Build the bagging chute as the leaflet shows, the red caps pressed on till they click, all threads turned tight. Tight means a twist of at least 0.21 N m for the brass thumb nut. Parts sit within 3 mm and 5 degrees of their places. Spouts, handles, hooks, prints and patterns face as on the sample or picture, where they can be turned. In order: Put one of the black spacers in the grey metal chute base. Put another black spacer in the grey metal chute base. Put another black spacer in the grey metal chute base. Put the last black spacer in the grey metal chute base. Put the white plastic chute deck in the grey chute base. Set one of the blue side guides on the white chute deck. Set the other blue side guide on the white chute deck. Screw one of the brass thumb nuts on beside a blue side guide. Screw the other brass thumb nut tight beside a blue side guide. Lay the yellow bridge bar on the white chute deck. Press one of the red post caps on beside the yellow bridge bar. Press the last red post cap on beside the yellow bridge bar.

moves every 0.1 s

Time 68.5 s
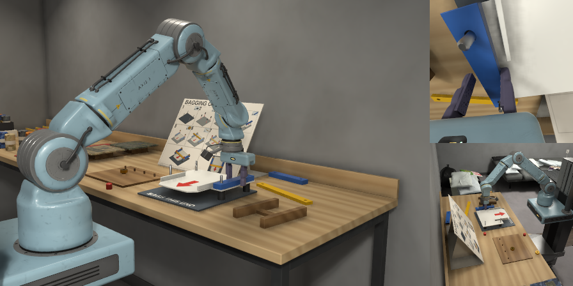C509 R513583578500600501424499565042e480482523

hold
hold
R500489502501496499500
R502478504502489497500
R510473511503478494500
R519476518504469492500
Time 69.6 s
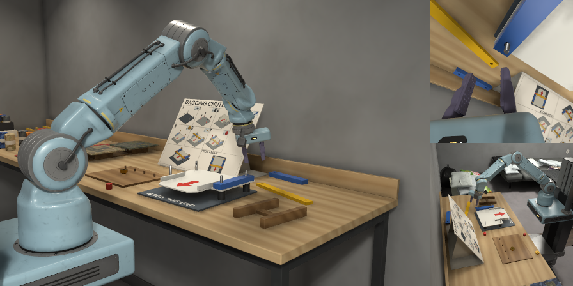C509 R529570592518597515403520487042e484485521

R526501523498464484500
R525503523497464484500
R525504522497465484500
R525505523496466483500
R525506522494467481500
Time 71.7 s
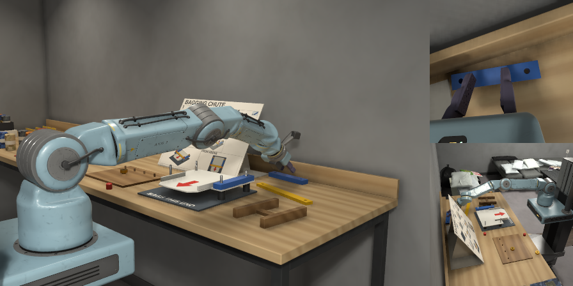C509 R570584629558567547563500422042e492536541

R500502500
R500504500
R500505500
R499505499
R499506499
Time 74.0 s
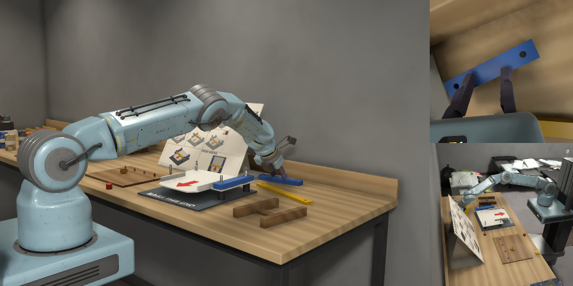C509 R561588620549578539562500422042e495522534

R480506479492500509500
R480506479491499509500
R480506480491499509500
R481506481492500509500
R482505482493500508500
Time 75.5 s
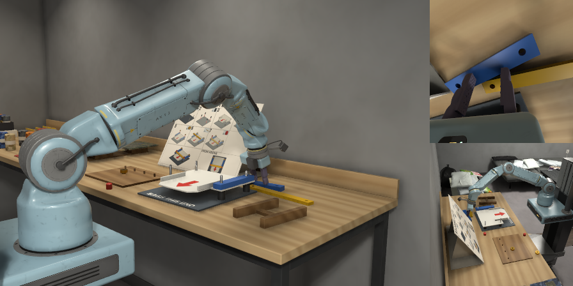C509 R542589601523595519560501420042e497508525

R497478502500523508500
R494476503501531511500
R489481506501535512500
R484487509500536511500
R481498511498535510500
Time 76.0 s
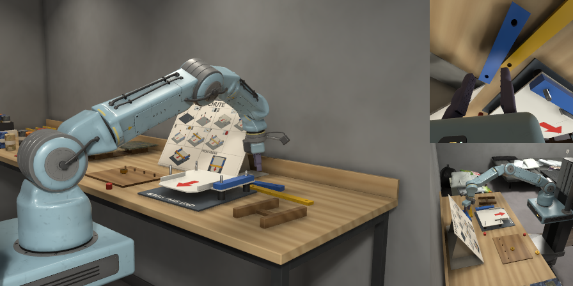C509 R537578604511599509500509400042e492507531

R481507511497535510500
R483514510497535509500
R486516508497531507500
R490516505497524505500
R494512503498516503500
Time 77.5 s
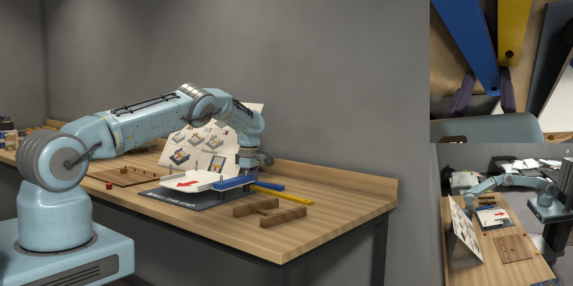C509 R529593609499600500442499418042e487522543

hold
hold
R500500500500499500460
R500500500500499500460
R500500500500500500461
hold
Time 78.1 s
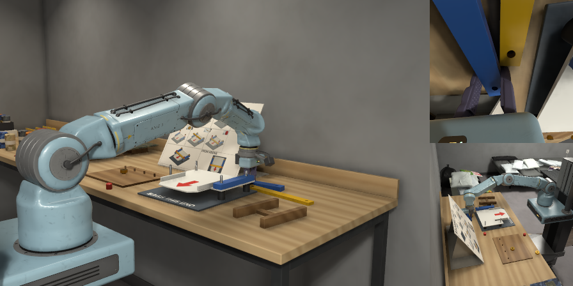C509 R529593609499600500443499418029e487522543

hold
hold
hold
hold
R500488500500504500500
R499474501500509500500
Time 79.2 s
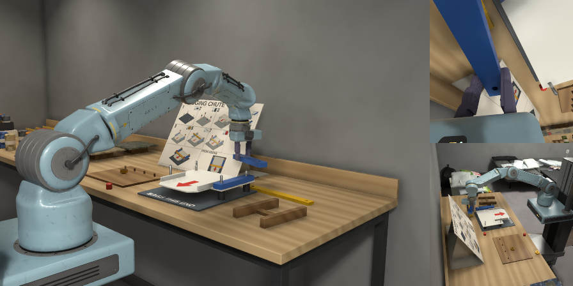C509 R520570611499600501409499458029e480505542

R463477509500534500500
R459483511500535500500
R459488510500535500500
R457493510500535501500
R455497511500534501500
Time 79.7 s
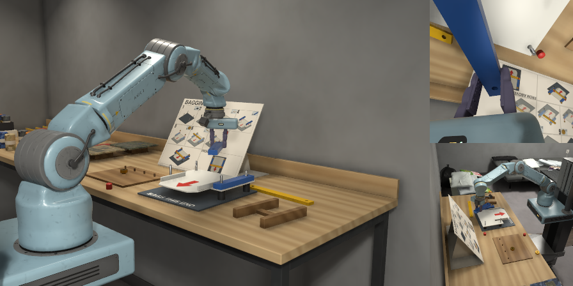C509 R498562616499600502402499521029e468492543

R455505511500533500500
R458511510500530500500
R470513507500523500500
R484513504499515500500
R494509502499507501500
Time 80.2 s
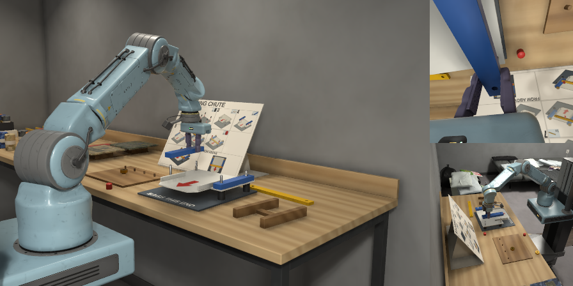C509 R480567621500600502423499564029e456489547

R499505501
hold
R500501499
hold
hold
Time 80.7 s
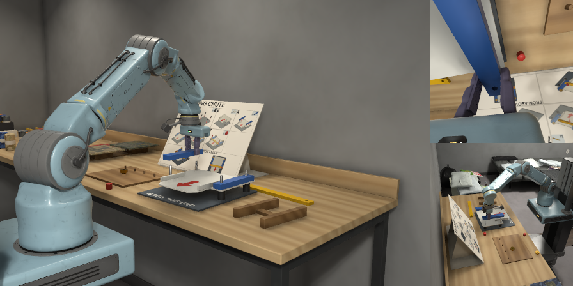C509 R480568621499600501424499565029e457490548

hold
R500502500
R500504500500501499500
R500505500
R500505500
R500506500
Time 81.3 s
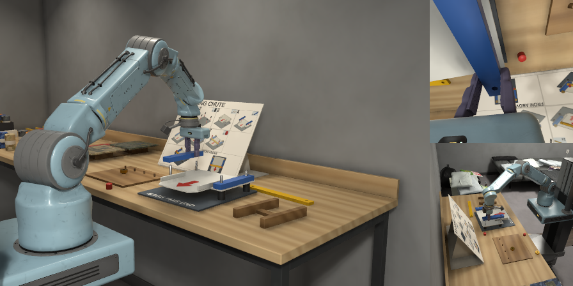C509 R480570621500600501425499566029e456490548

R500506500
R500505500
R500505500
R500505500
R500506500
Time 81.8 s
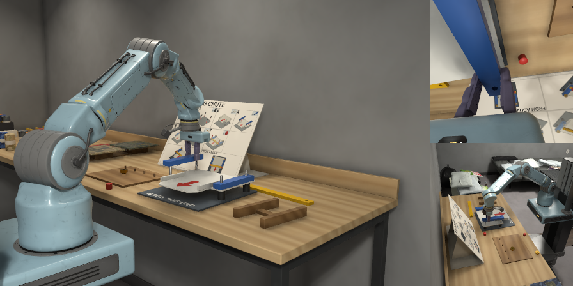C509 R480573621500600501425499566029e457491549

R500506499
R500505499
R500502500
hold
hold
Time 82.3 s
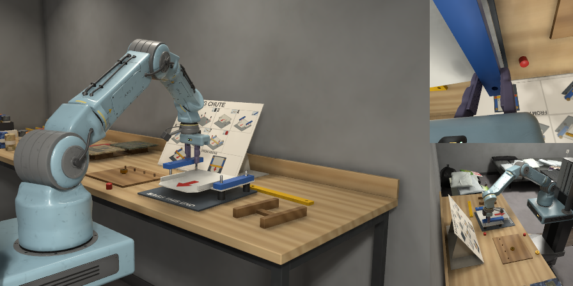C509 R480575621500600501425499566029e457492549

hold
R500506500500501500500
R500512500
R500513500500500501500
R500511500
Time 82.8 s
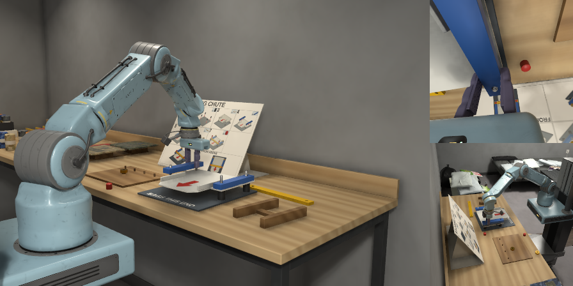C509 R480580621499600502425499566029e458494550

R500510500
R500508500
R500504500
hold
hold
hold
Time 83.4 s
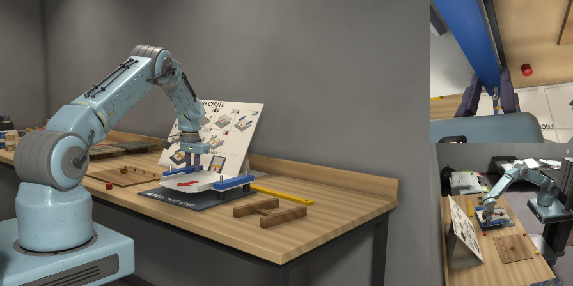C509 R480583621499600501425499566029e458496551

R500500500500500500513
hold
hold
hold
hold
hold
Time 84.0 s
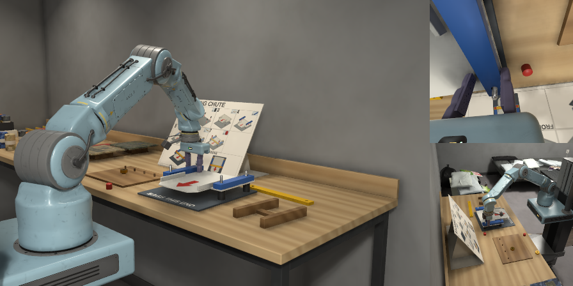C509 R480583621499600501425499566042e458496551

R498489501500497500500
R494477503500491499500
R484471506501481499500
R472474509500472500500
R463481512500466500500
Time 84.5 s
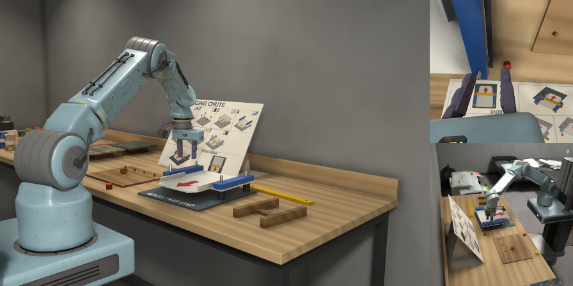C509 R471571624499600502408499539042e455491550

R459489513500464500500
R458496513500463500500
R459500513500463499500
R460503513500463499500e490508509
R460506512500463500500e490510510
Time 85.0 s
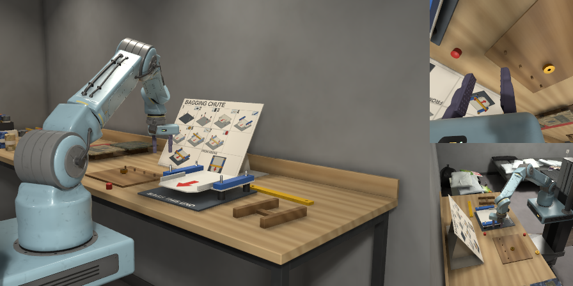C509 R449570631500600501405500470042e448492553

R462508512500464500500e488512511
R460509513500463500500
R460511513500463500500
R460514512500463500500
R461518512500465500500
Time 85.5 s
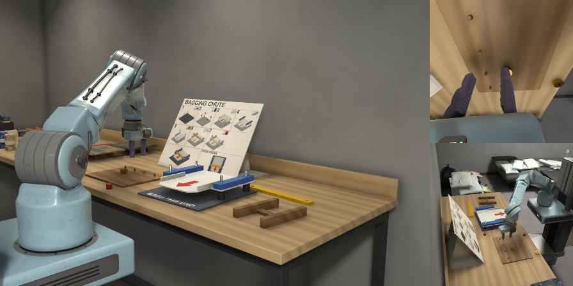C509 R427576638500600500446500416042e440500560

R465521511500469500500
R474521508500476500500
R485517504500484500500
R495510502501492500500
hold
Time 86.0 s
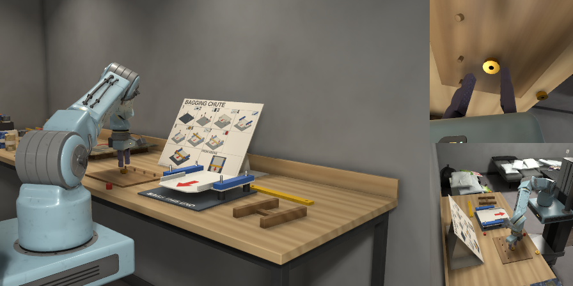C509 R418584641500600500476500403042e434509565

hold
hold
R500506501499500500497
R500513502
R500515502
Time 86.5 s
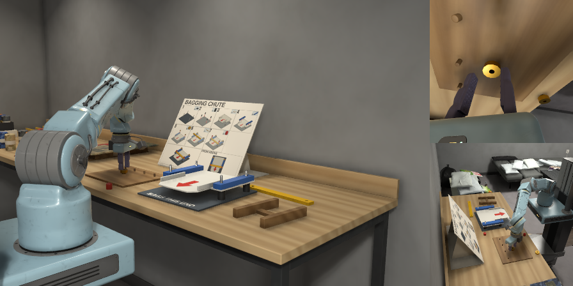C509 R418588642500600500476500403039e433511566

R500511501
R500506500
hold
hold
hold
R500500500500500500461
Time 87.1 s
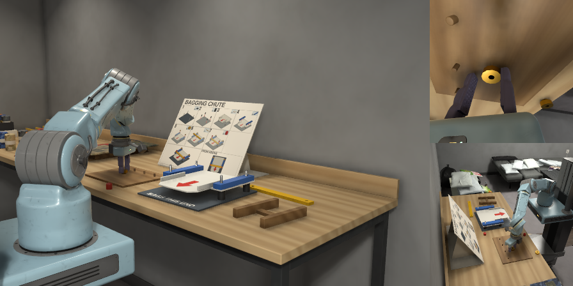C509 R418590642500600500476500403039e433513566

hold
hold
hold
hold
hold
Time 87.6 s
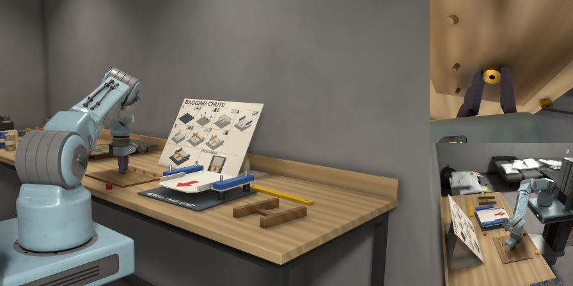C509 R418590642500600500476500403026e433513566

hold
hold
R502489500
R506478498
R520472493501499500500
R534472488500497500500
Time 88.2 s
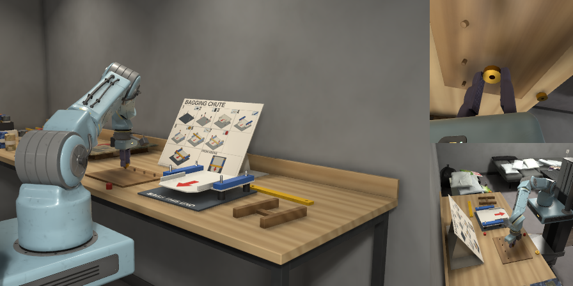C509 R421583640500600500477500403026e436507564

R545473486500497501500
R548477484500497501500
R550481484500497500500
R551483483500496500500
R551485483500496500500
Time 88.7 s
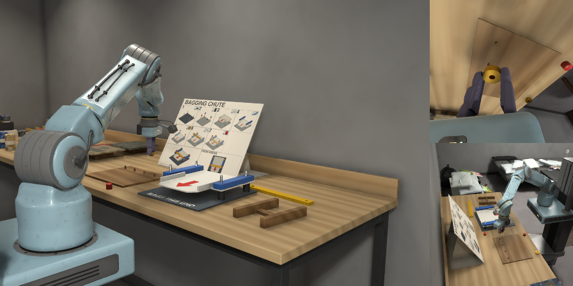C509 R447571632499600501483500401026e452496554

R551487483500497500500
R552489483500497500500e528495483
R552492483499497500500e528499484
R550496484499497500500
R547500485500497500500
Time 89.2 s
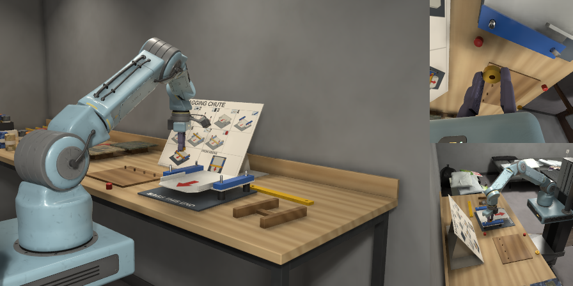C509 R475566623499600500489500401026e466493545

R535505488
R521508493500499499500
R508507497500499499500
R502504499
R501502500
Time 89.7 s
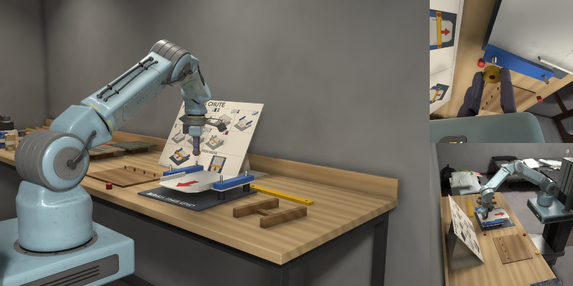C509 R485569619500600500491500400026e471495542

hold
hold
hold
R499504500
R498509500
R499511500500500501500
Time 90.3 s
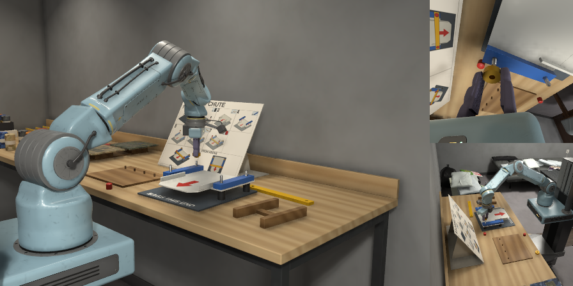C509 R485571619500600500491500400026e472495543

R499511500
R500509500
R500508500
R500507499
R500505500
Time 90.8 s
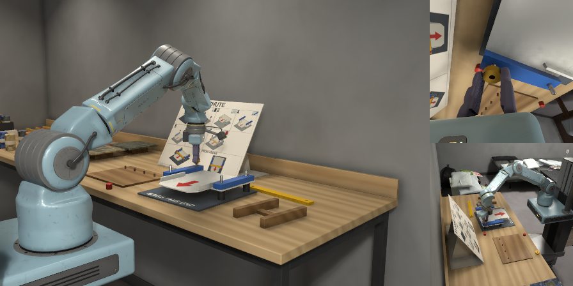C509 R485575619499600500491500400026e473498543

R500502500
R500501500
hold
hold
R499500500500514500500
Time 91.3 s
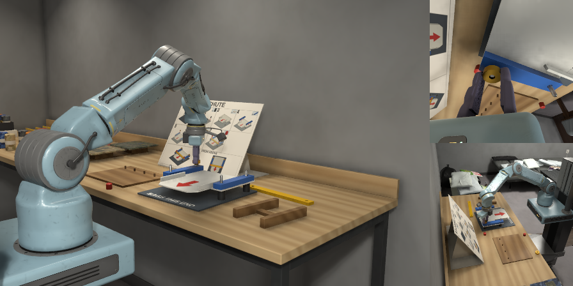C509 R485576619499600500489500401026e473498544

R497500501501529501500
R496500502501540501500e486492505
R495500503500546500500e483493507
R496500504499550499500e484495507
R496500505500549500500
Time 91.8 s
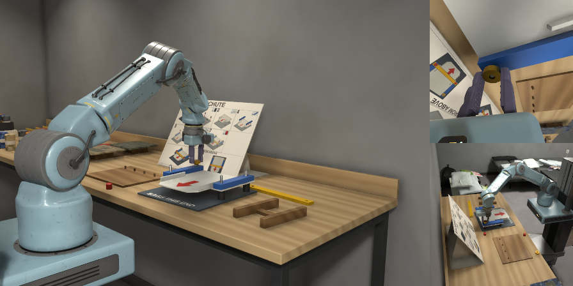C509 R483576620499600502426500432026e466495546

R498500504500534500500
R499500502500514500500
R500500500500503500500
hold
R500500500500500500510
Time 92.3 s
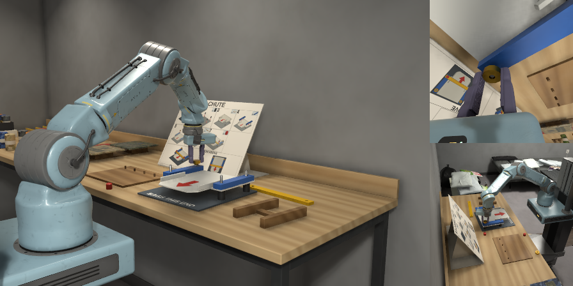C509 R483576621499600502409500458026e464495547

hold
hold
hold
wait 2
R499500506499500500500
R499501512
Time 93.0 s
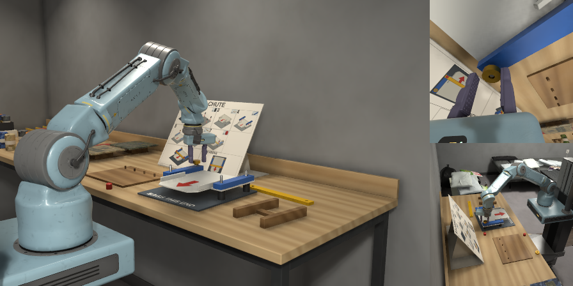C509 R482576622499600502409500458036e464496548

R502501514499500499500
R507501513
R512501511
R515501507
R515501502
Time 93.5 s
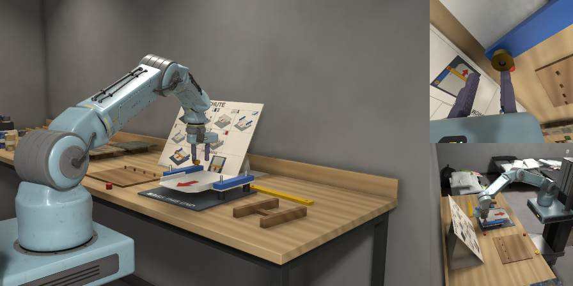C509 R486577628500600501409500458036e463504553

R514501498
R513501492
R510501487
R506500485
R503499487
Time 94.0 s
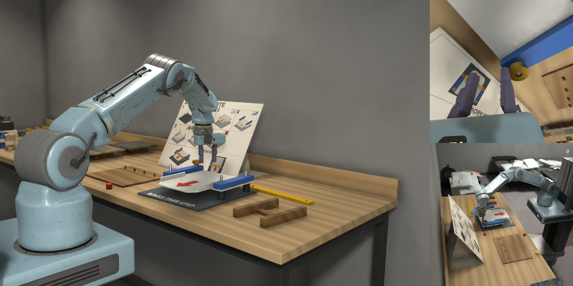C509 R492577624500600501409500458036e467502550

R499500486
R493500486
R488500490
R485500493
R484500498
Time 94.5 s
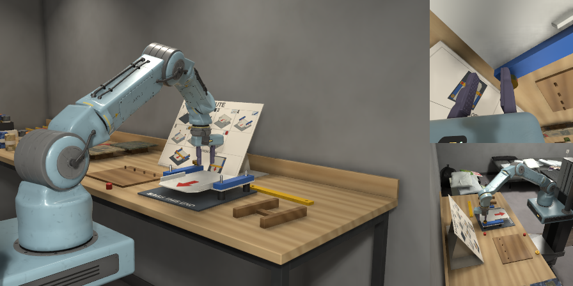C509 R489577618500600501409501459036e467495546

R484500502
R485500509
R486500515
R492500518
R497500516
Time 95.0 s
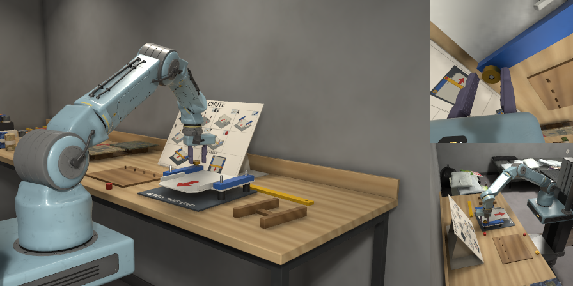C509 R482577622500600500409500458036e463496549

R502500515
R507501514
R512501510
R514501506
R515500502
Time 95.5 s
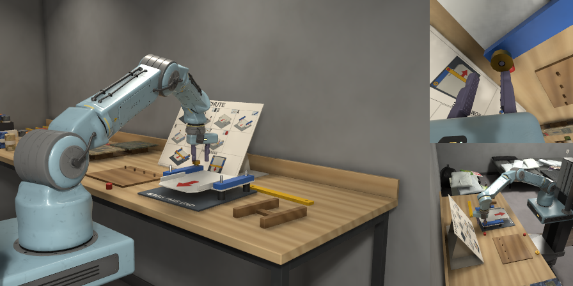C509 R486577628500600501409500458036e463503553

R515500498
R513500492
R510501488
R506501485
R504500486
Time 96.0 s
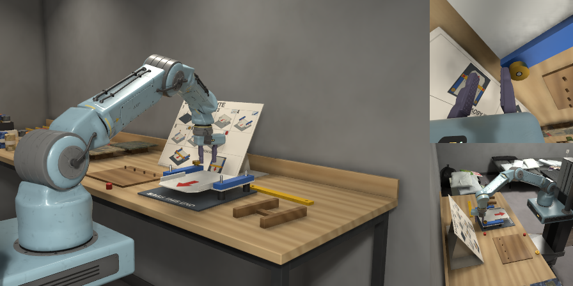C509 R492577624500600501409501458036e466502550

R499499486
R494499486
R488499489
R485500493
R485500498
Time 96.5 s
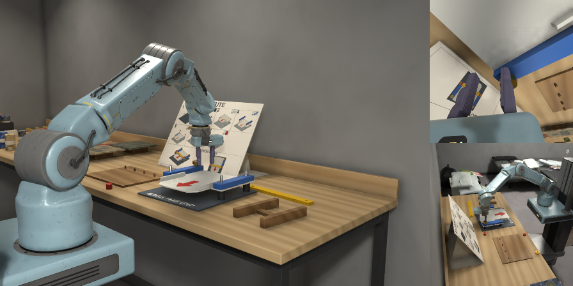C509 R489577618500600501409501459036e466495546

R484500503
R485500509
R487500515
R493500517
R497500516
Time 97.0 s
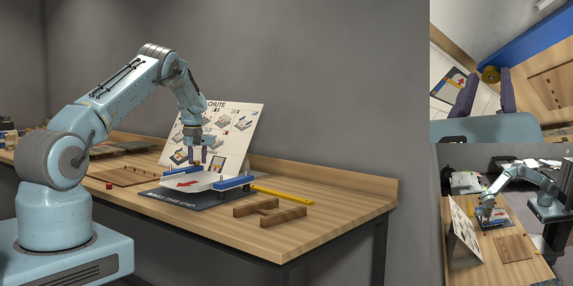C509 R482577622500600500409500458036e463496549

R502500515
R507500513
R512500510
R515501507
R515501502
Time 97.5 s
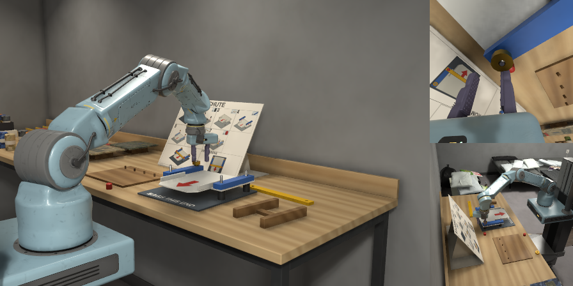C509 R486577628500600501409500458036e463504553

R514500498
R513500492
R510500488
R506500485
R504500486
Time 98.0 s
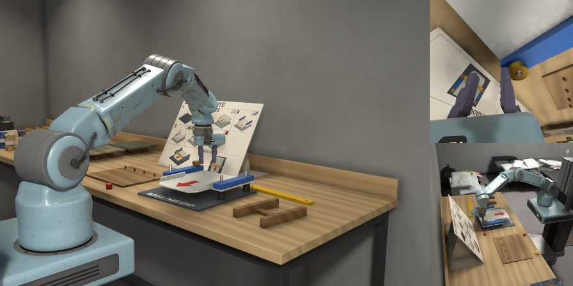C509 R492577624500600501409500458036e466502550

R499500486
R494500487
R489500490
R485500493
R484500498
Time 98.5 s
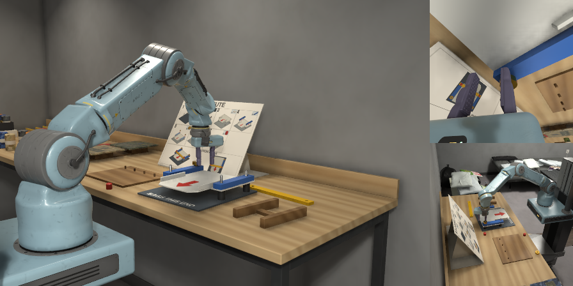C509 R489578618500600501409500459036e466495546

R485500503
R485500509
R488500514
R495500511
hold
